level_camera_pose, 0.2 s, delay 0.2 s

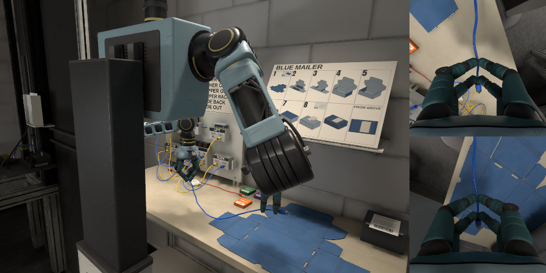R 204 367 707, 0 100 0, 21 0 98, 0, tips 19 -8 131, 19 7 130, -19 8 131, -19 -8 131. L -62 368 951, -1 100 2, -94 0 -33, 0, tips 19 7 129, 19 -7 129, -19 -8 129, -19 7 129. Base. Camera 520, 0 21 98, 100 -2 0
R551592427500600500521500598000t500500500i500500500m500500500r500500500 L484592488499600502406500467000t500500500i500500500m500500500r500500500 B500500500

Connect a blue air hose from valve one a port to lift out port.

R533590455500600500486500599000t500513493i500482490m500480489r500520489 L466591520500600503401500516000t500489495i500518490m500520489r500481490
